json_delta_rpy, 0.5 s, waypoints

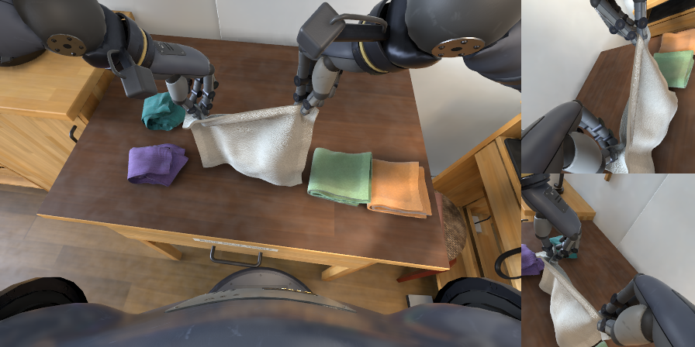R 391 -68 1054, -5 13 -99, 93 36 0, 0, tips 16 41 125, 22 53 126, 3 47 125, -13 47 122, -28 49 109. L 427 108 1002, 0 0 -100, -64 77 0, 2, tips 13 -38 124, 20 -54 126, 4 -58 125, -12 -49 121, -28 -51 110. Base. Head 0 62. Camera 114 0 1347, 47 0 -88, 0 -100 0

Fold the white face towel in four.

{"right": {"position": {"x": 34.2, "y": -7.6, "z": -24.1}, "rotation": {"roll": 0.0, "pitch": -0.5, "yaw": 0.0}, "thumb": {"thumb_x": 3.5, "thumb_y": 33.6, "thumb_z": -18.4}, "index": {"index_x": -2.9, "index_y": -22.7, "index_z": -10.3}, "middle": {"middle_x": 2.0, "middle_y": -9.7, "middle_z": -5.7}, "ring": {"ring_x": 0.0, "ring_y": 0.8, "ring_z": -0.1}, "little": {"little_x": 0.1, "little_y": 0.0, "little_z": 0.0}}, "left": {"position": {"x": 33.0, "y": -7.5, "z": -24.5}, "rotation": {"roll": 0.0, "pitch": -0.1, "yaw": 0.0}, "grip": 0.00, "thumb": {"thumb_x": 6.5, "thumb_y": -34.2, "thumb_z": -17.7}, "index": {"index_x": -0.2, "index_y": 20.4, "index_z": -8.8}, "middle": {"middle_x": 0.3, "middle_y": 8.1, "middle_z": -3.6}, "ring": {"ring_x": 0.1, "ring_y": -0.6, "ring_z": -0.2}, "little": {"little_x": 0.0, "little_y": -0.1, "little_z": 0.0}}, "base": {"forward": -0.1, "left": 0.0, "turn_left": 0.0}}
